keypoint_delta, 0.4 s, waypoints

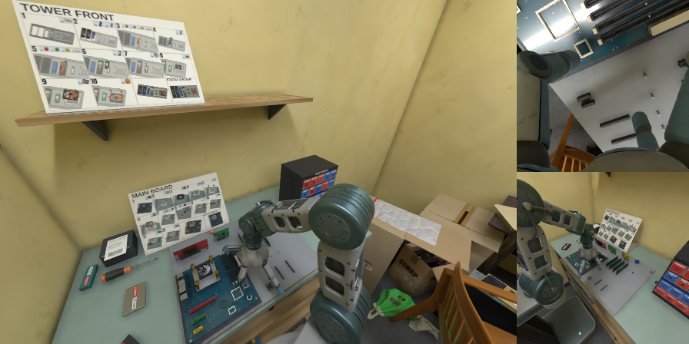R -17 662 402, 0 100 0, 64 0 76, 97, tips 0 -46 162, 124 0 138, 0 70 163, -123 0 139. Base. Camera 740, 0 48 88, 100 0 0

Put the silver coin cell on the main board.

R500500500536500543464500457t500520495i500500500m500462498r500500500 B500500500
